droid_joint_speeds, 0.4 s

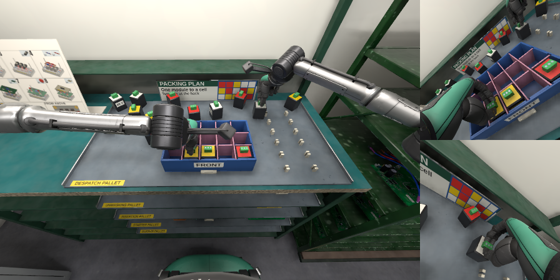R joints 82 40 -78 78 52 -67 50, 659 -216 86, -1 -1 -100, 99 -14 -1, 9, tips 15 34 124, 23 58 125, 6 58 125, -10 40 64, -21 39 57. L joints 95 41 -99 130 45 -84 92, 422 50 87, 2 1 -100, -100 3 -2, 8, tips 14 -35 124, 23 -59 125, 5 -58 126, -10 -43 56, -22 -42 51. Torso joints 269. Base. Head -1 43. Camera 125 -1 461, 66 -1 -75, -1 -100 0

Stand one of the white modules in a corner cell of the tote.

[0.09, 0.01, -0.06, 0.02, 0.07, -0.03, 0.00, 1.00, 0.000, 0.000, 0.000, -0.002, -0.004, -0.001, 0.000, 0.000, 0.000, 0.000, 0.000, -0.009, 0.002, 0.003, -0.006, 0.00, 0.00, 0.00, 0.00, 0.00, 0.00, 0.00, 1.00, 0.000, 0.000, 0.000, 0.000, 0.000, 0.000, 0.000, 0.000, 0.000, 0.000, 0.000, 0.000, 0.000, 0.000, 0.000, 0.001, 0.000, 0.000, 0.000, 0.00, 0.00]
